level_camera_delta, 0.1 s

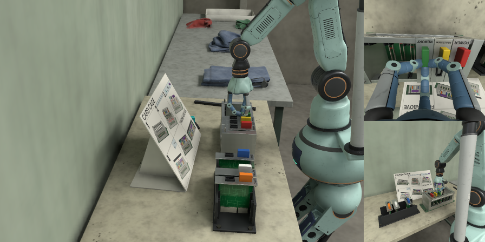R 231 663 1491, 7 100 -7, -55 -1 -84, 4, tips 0 -11 142, 10 9 142, -4 4 140. Base. Camera 1668, 0 42 91, 100 -1 0

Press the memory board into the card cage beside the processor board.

R501518499500500499542t500534471i460474451m534478455 B500500500
